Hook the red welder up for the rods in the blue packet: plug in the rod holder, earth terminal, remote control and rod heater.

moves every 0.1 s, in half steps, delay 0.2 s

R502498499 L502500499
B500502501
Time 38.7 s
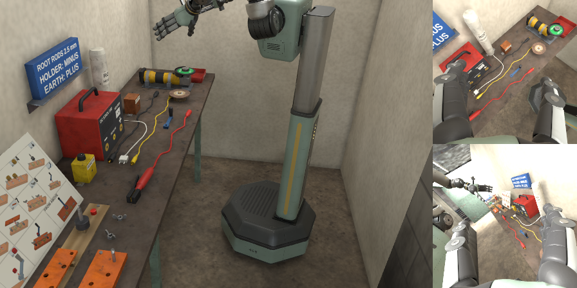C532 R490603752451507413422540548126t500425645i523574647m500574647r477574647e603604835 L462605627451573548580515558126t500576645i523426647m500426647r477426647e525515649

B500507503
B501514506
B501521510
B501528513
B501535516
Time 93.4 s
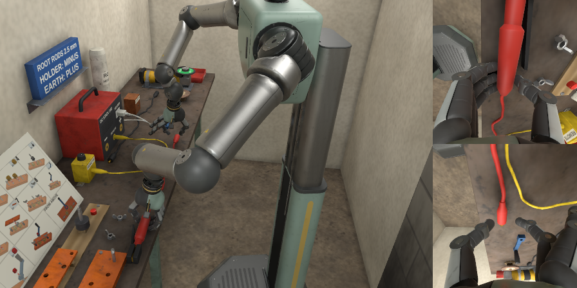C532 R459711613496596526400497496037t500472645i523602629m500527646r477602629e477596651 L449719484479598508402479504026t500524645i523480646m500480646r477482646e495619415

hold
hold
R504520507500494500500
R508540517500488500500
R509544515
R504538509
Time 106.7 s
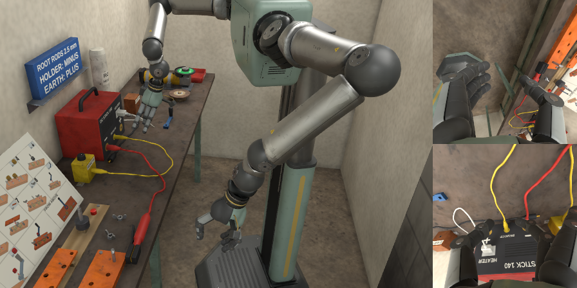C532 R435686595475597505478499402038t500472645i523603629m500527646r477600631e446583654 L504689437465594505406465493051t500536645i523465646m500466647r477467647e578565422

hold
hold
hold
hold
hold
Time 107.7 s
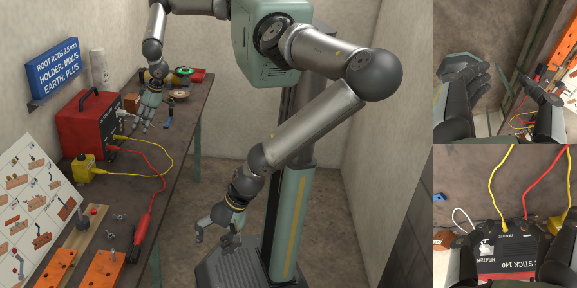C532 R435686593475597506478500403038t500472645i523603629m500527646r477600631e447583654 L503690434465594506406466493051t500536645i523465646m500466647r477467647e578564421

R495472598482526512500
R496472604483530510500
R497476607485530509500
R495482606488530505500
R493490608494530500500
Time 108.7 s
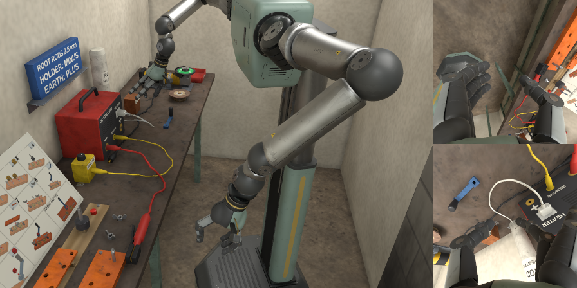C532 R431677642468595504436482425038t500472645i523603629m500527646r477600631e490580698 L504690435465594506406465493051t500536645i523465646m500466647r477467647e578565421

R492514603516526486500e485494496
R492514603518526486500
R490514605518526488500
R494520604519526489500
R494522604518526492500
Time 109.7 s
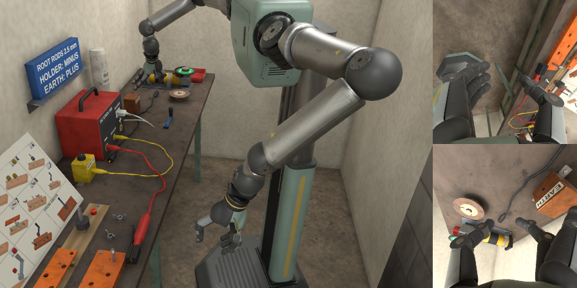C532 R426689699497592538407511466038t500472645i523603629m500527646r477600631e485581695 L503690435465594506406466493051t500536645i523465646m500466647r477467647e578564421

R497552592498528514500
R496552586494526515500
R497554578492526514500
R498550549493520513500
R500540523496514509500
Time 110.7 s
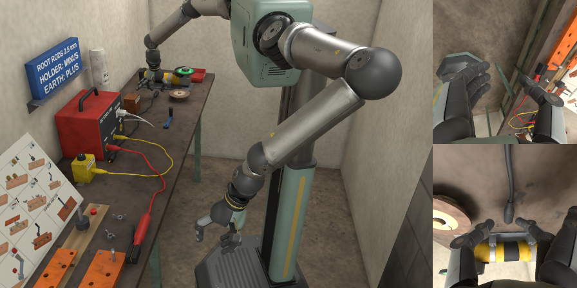C532 R423711731498594535400497503038t500472645i523603629m500527646r477600631e477593689 L503690435465594506406466493051t500536645i523465646m500466647r477467647e578564421

R476520512498496501500
R482528512
R494530509
R500530506
R503526505
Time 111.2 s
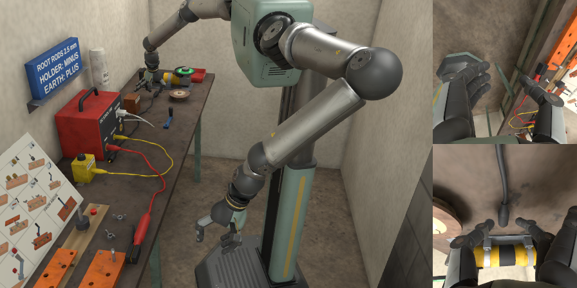C532 R420715733497594533400496501038t500472645i523603629m500527646r477600631e474598685 L503690435465594506406466493051t500536645i523465646m500466647r477467647e578564421

R503514503
hold
hold
Rt500501500m500498500r500502498
Rt500505500m500495500
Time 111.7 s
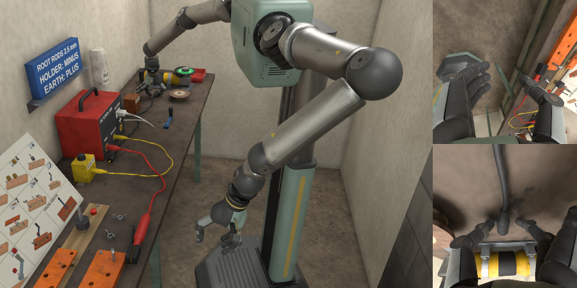C532 R420720734497594534400496501037t500472645i523603629m500527646r477600631e472603681 L504690435465594506406465493051t500536645i523465646m500466647r477467647e578564421

Rt500508500m500492500
Rt500511500m500490500
Rt500503500m500495499
Rt500516494i500497502m500477490r500501499
Rt500528486i500495505m500461476r500498501
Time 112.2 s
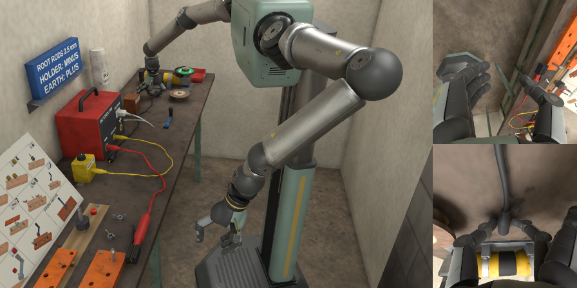C532 R420720734497594534400497501023t500478645i523603629m500519647r477599632e472603681 L504690435465594506406465493051t500536645i523465646m500466647r477467647e578564421

Rt500537478i500494505m500452463r500495504
Ri500494505m500453465r500495504
Ri500494505m500452464r500496503
Rt500530484i500493505m500457471r500496503
Rt500525489i500493505m500463479r500494504
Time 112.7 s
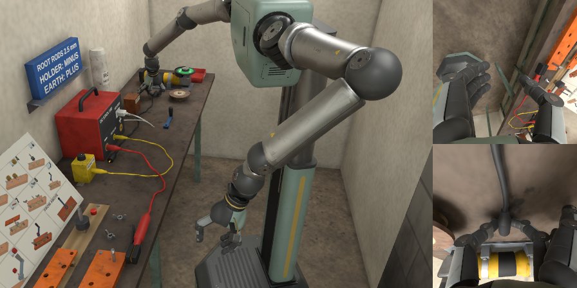C532 R420721734497594534400496501017t500482643i523596635m500516645r477592638e472604681 L503690435465594506406466493051t500536645i523465646m500466647r477467647e578564421

Rt500519492i500493504m500470485
Rt500515494i500493504m500476489
Rm500475489r500499500
Ri500495503r500501499
R502490499502500500500i500496502r500501499
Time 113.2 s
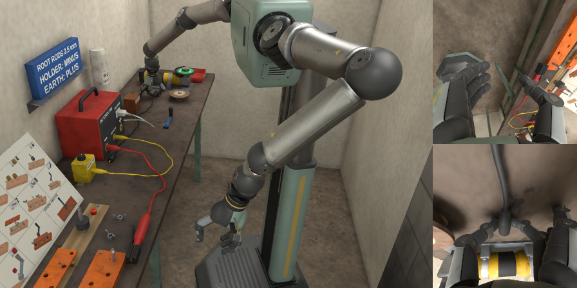C532 R420721734497594534400496501018t500481643i523585642m500516645r477586642e472604681 L503690435465594506406466493051t500536645i523465646m500466647r477467647e578564421

R502478499502500499500m500474488r500497501
R502456499e505458520
R501434496500500502500i500498500r500496502e518440536
R509416490494502509500r500495502e551428557
R517412484485502519500t500517493i500498501m500472486e587428570
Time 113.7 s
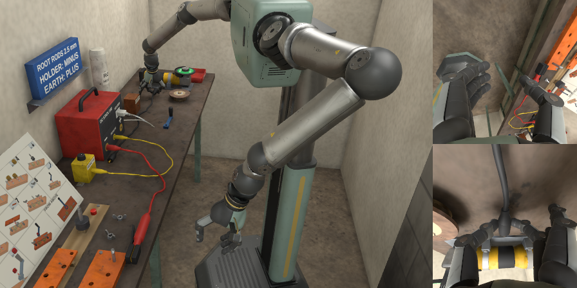C532 R420714734497594535400497501018t500481643i523581644m500516646r477583643e472599684 L503690435465594506406466493051t500536645i523465646m500466647r477467647e578564421

R529422476474504528500t500521491m500467482r500496502
R539434469468506535500t500525488m500462477
R545434462473504532500t500528486m500458472
R553430454479502524500t500531483i500499500m500454467
R557428447487492511500t500534480m500451462
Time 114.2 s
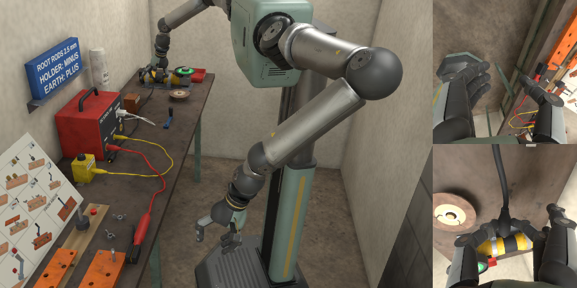C532 R426694728476596517403475507017t500481643i523578645m500516646r477578645e498581701 L504690435465594506406465493051t500536645i523465646m500466647r477467647e578564421

R560432445494480500500
R564436444497468495500
R568442443500462494500
R576450445500460492500
R581458449498460491500e571486489
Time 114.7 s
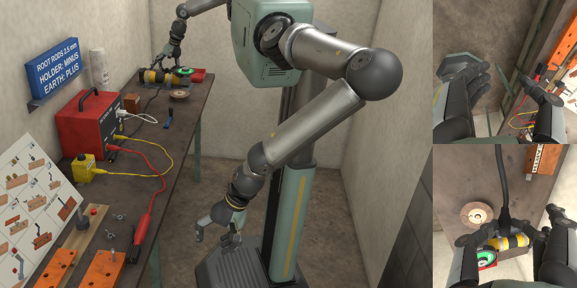C532 R442676713470595505405470493016t500482643i523577645m500516645r477578645e528575706 L503690435465594506406466493051t500536645i523465646m500466647r477467647e578565421

R590468457499466489500
R598480465501472488500
R601490478503480486500
R603498492503486482500e554478483
R604502504504488478500
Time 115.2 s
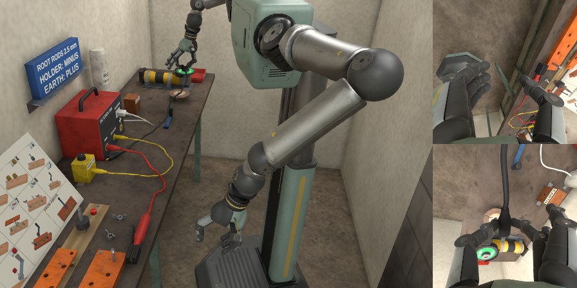C532 R465667701477597499409479463016t500482643i523577645m500516645r477578645e548570702 L504690435465594506406465493051t500536645i523465646m500466647r477467647e578565422

R601504509506490477500
R602506514508490475500
R599504515509490473500e518474488
R601506518507488471500e508478492
R600508520507488471500e504474493
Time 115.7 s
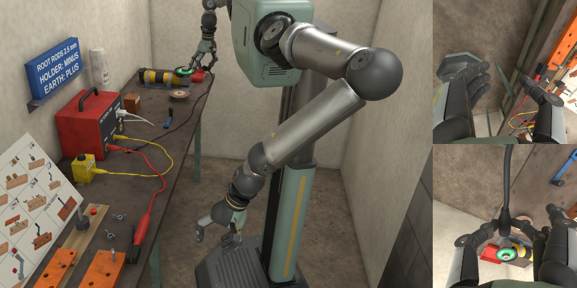C532 R494668703497600504411500453016t500482643i523577645m500516645r477578645e559562698 L504690435465594506406466493051t500536645i523465646m500466647r477467647e578565421

R601508524510488470500e499476496
R601510524510488470500e495478497
R599512524510488470500e479470501
R593514524510486470500e466466506
R576516519509486473500
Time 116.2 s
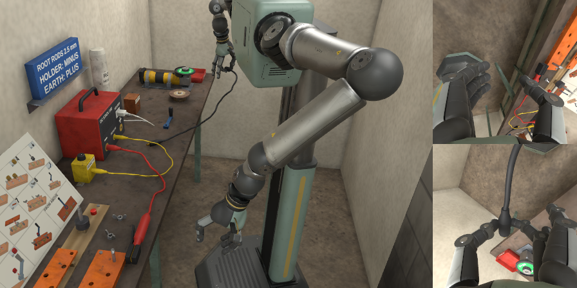C532 R521671709523596514421527445016t500482643i523577645m500516645r477578645e561556696 L504690435465594506406465493051t500536645i523465646m500466647r477467647e578565421

R556516514507488481500
R529510507504492491500
hold
hold
hold
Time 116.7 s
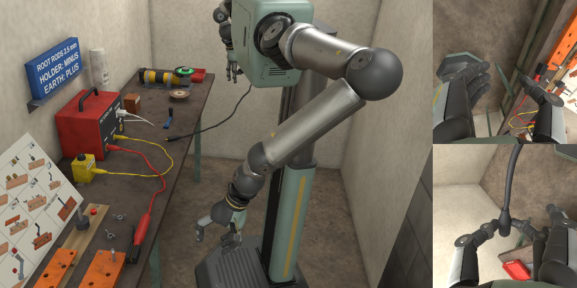C532 R537675714538590523433544440016t500482643i523577645m500516645r477578645e554552697 L504690435465594506406465493051t500536645i523465646m500466647r477467647e578565421

hold
hold
R498500500
R498502500
hold
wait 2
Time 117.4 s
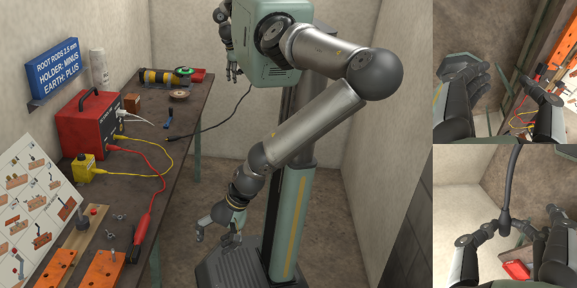C532 R536675714538590523433544441016t500482643i523577645m500516645r477578645e554552697 L504690435465594506406465493051t500536645i523465646m500466647r477467647e578565421

R489506501500512502500
R476512504502524507500
R459522506505536512500
R446528509508542517500
R435530510510544519500e482536514
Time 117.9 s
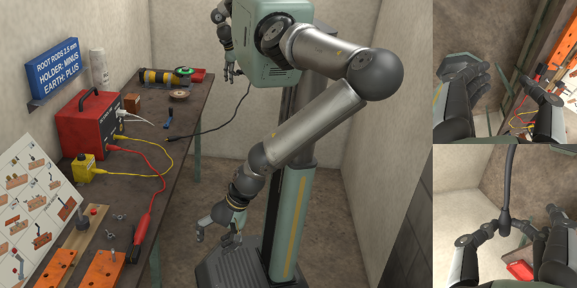C532 R533677714537591520424542450016t500482643i523577645m500516645r477578645e552554698 L504690435465594506406465493051t500536645i523465646m500466647r477467647e578565421

R427526510511538519500e480536513
R422520507511522521500t500533481m500451461e477528511
R417512503509504521500t500531483m500453464r500499500e482520508
R414506496507490520500t500526487i500497501m500458472r500497501e484518506
R414502490506480518500t500521491i500494503m500465479r500495502
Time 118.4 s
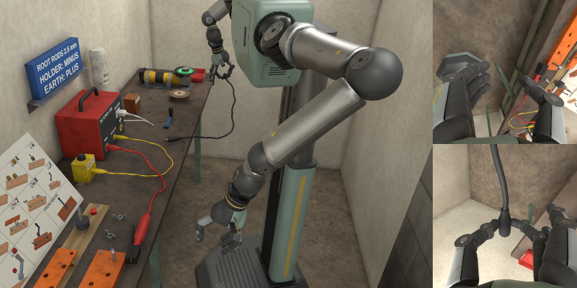C532 R513684716526595518407529479016t500482643i523577645m500516645r477578645e546562702 L504690435465594506406466493051t500536645i523465646m500466647r477467647e578565421

R415502486504474517500t500515495i500495502m500472486r500495502
R414502482502470517500t500514495i500499500m500474487r500499500
R415504478502466517500i500502499r500502499
R419504477502464517500t500518493i500504499m500472485r500504498e489514503
R435504479500468515500t500522491i500504499m500467481
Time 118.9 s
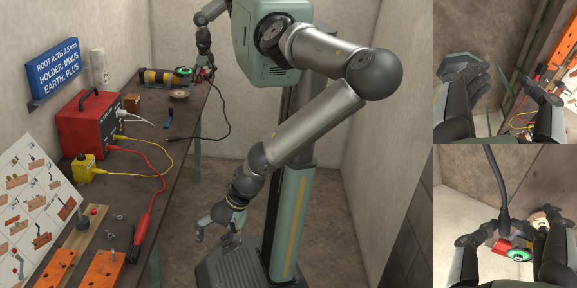C532 R489685713505597525410515460018t500481644i523573647m500516646r477573647e540565704 L504690435465594506406465493051t500536645i523465646m500466647r477467647e578565421

R453504482499474512500t500525488m500462476
R476502488498484508500t500528486m500458472r500501500
Rt500531483m500455467r500501500
hold
Rt500526488i500497501m500461475r500497501
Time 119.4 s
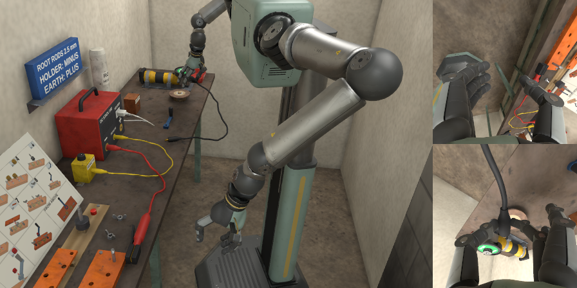C532 R475686708489596525420506440017t500481644i523577646m500515645r477577645e538568704 L504690435465594506406466493051t500536645i523465646m500466647r477467647e578565421

Rt500520492i500496501m500468482r500494502
Rt500515494i500497501m500475487r500496501
R502498500i500500499r500501500
R504498501i500502499
hold
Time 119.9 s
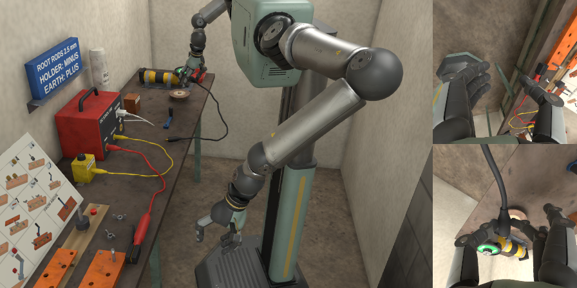C532 R475686708489596524420506440018t500481644i523574647m500516646r477573647e538567704 L504690435465594506406465493051t500536645i523465646m500466647r477467647e578565421

Ri500503499r500502499
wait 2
R484502492501490504500
R464506480502478509500
R450508471499464510500
R439510464497454512500
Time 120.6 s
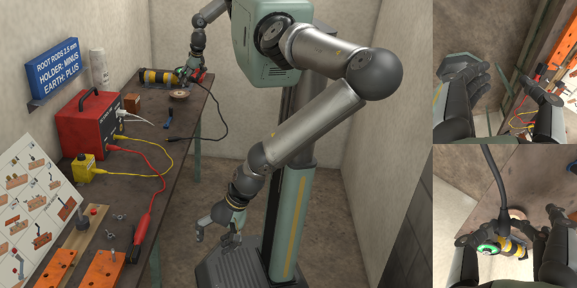C532 R474686708487596524422505438018t500481644i523577645m500516646r477577645e538567704 L504690435465594506406465493051t500536645i523465646m500466647r477467647e578565421

R435512463495450513500t500520492m500469483e487514503
R436514461493450513500t500523490m500465479
R436518461491450512500t500527487m500460474
R440524462489452510500t500530484m500457469
R440532460488452507500t500533481m500453464
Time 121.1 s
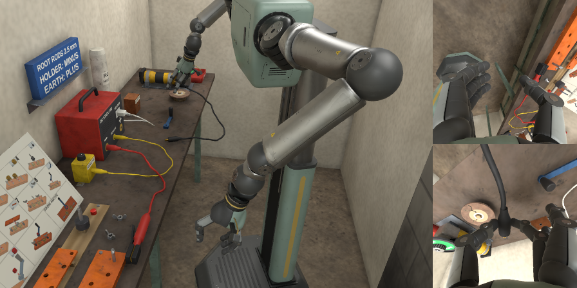C532 R457690698469594512453496412017t500481644i523577645m500516645r477577645e533570705 L504690435465594506406466493051t500536645i523465646m500466647r477467647e578565421

R444542461486454505500t500535480m500452462
R446550468489462503500t500534480
R449550474493474502500
R450546485498486501500
R450542493500496502500
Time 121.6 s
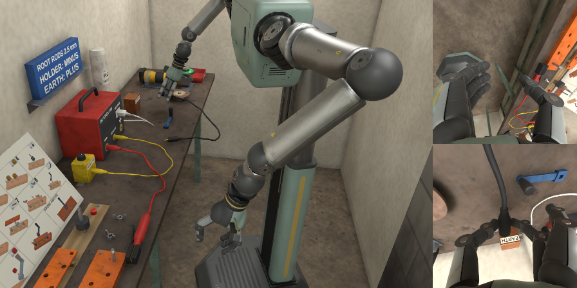C532 R441700687464592488494485401016t500481644i523577645m500516645r477577645e517576705 L503690435465594506406466493051t500536645i523465646m500466647r477467647e578565421

R453538498
R456536501
R465528501
R475518502t500529485i500499501m500456469r500499501
R487508503t500524489i500498501m500462477r500498501
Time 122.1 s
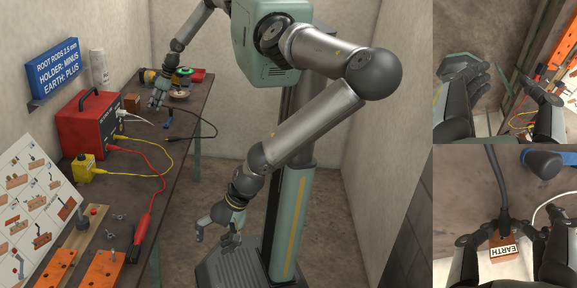C532 R427712685464592484500483401016t500482644i523577645m500516645r477577645e499584701 L503690435465594506406466493051t500536645i523465646m500466647r477467647e578565421

Rt500519492i500496502m500469483r500496502
Rt500515495i500498501m500475488r500498501
Ri500500499r500500499
Rt500516494i500502499r500502499
hold
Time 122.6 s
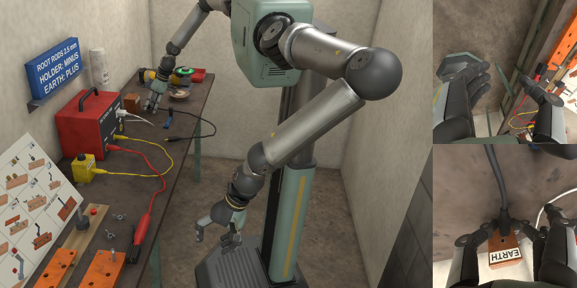C532 R423715685464592484500483401017t500481644i523575647m500516645r477575647e495587699 L504690435465594506406466493051t500536645i523465646m500466647r477467647e578564421

R496496501500504494500
R487494503498508485500
R481494503496508483500t500519492i500501500m500473486r500501500
R483496502t500517493m500475488
R485496502
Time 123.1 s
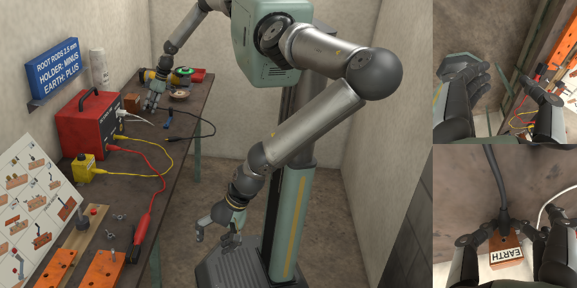C532 R422714686468594485496483402018t500480644i523577645m500515645r477577646e493587698 L504690435465594506406465493051t500536645i523465646m500466647r477467647e578565421

R486498505500502500500
R484498504
R485498500
R485498502
R489498501
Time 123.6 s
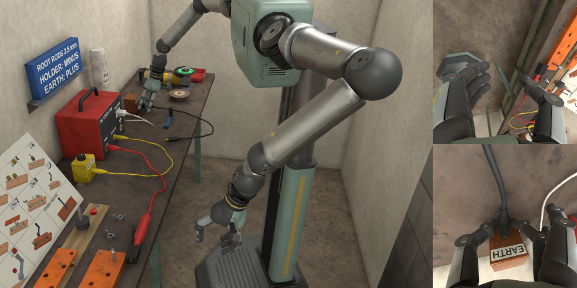C532 R417714686472595484493482402018t500480644i523578645m500516645r477578646e488589696 L503690435465594506406465493051t500536645i523465646m500466647r477467647e578564421

R491498502
R489498501t500521491m500470484
R487498501t500524489m500465480
R487496503t500528486m500461475
R485496502t500531483m500457470e487496493
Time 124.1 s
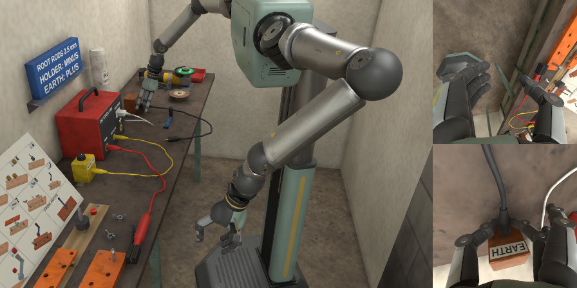C532 R415714687472595484493482402018t500480644i523578645m500516645r477578646e486590695 L504690435465594506406465493051t500536645i523465646m500466647r477467647e578565421

R479496503t500533481m500453465
R474496504t500534479m500452462
R470496505t500534480
R468496504
R464494505
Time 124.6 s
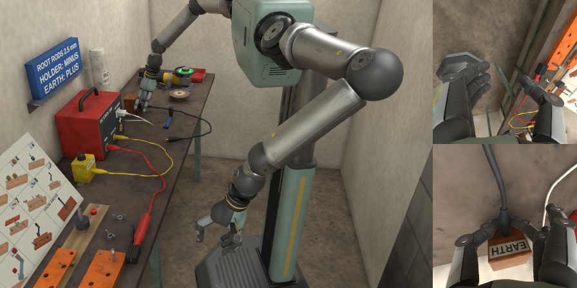C532 R412714687473595484493482402016t500482644i523578645m500516645r477578646e483590693 L504690435465594506406465493051t500536645i523465646m500466647r477467647e578565421

R462494505
R462494505
R474494504
R498494500
R509494498
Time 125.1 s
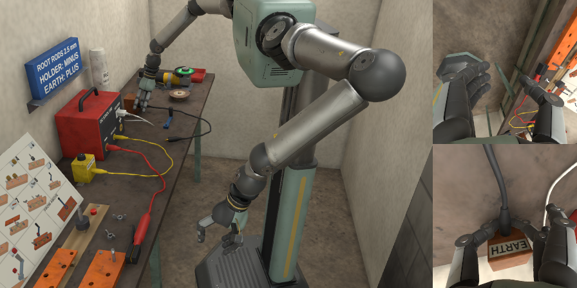C532 R412715687475595484493482402016t500482643i523578645m500516645r477578646e481591692 L504690435465593506407465493051t500536645i523465646m500466647r477467647e578565421

R507496498
hold
hold
hold
hold
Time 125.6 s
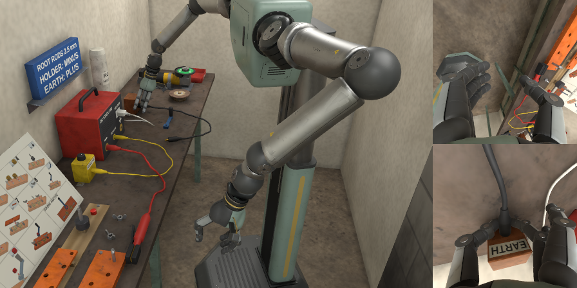C532 R412714687472595484493482402016t500482643i523578645m500516645r477578646e484589694 L503690435465594505406466493051t500536645i523465646m500466647r477467647e578564421

R502496499t500519492m500471486
R500498498t500499500m500499500
Rm500500501
R500498500m500500499
Rt500500499m500500499
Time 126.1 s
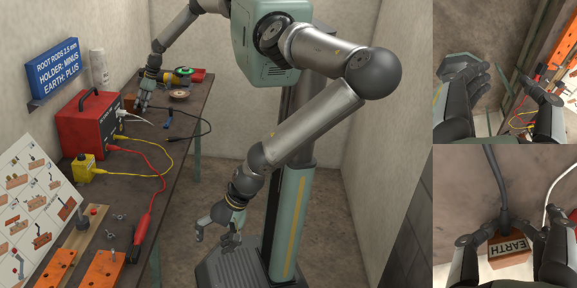C532 R412714687472595484493482402018t500481644i523578645m500517646r477578646e484590694 L503690435465594506406466493051t500536645i523465646m500466647r477467647e578564421

Rm500500499
Rt500497500m500503500
Rt500497500m500503500
R504496499t500498500m500502500
R517488498t500495500i500508496m500505500r500508496
R530476497t500496501i500514492m500505501r500514492
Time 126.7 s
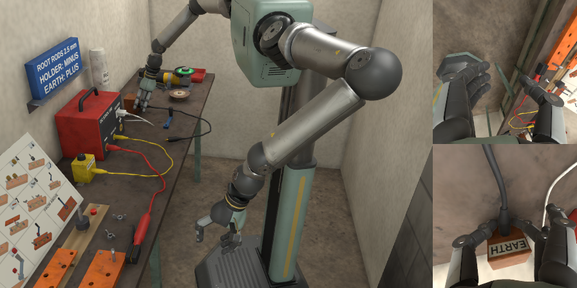C532 R412714687472595484493482402025t500477644i523578645m500520646r477578646e484590694 L503690435465594506406466493051t500536645i523465646m500466647r477467647e578564421

R543462493498502501500t500496501i500515491m500505501r500517489
R550450484496504507500i500513491r500516489
R549436469491508518500i500512491r500512491
R544424456485514527500i500509493
R543422447485512527500i500506495r500504497
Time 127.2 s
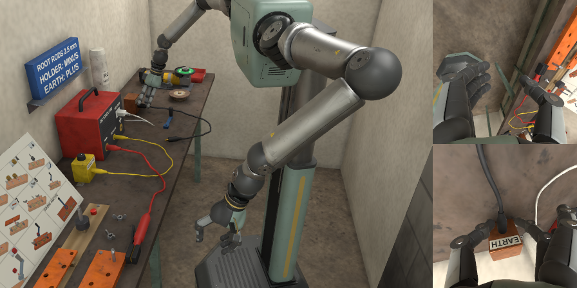C532 R420707685470594484492480402035t500473644i523593637m500526647r477595635e495584700 L503690435465594506406466493051t500536645i523465646m500466647r477467647e578564421

R542424443490504524500e594472514
R541436436497492518500e576482509
R545448429504480509500e559486503
R551462422510470501500
R554478419514462495500
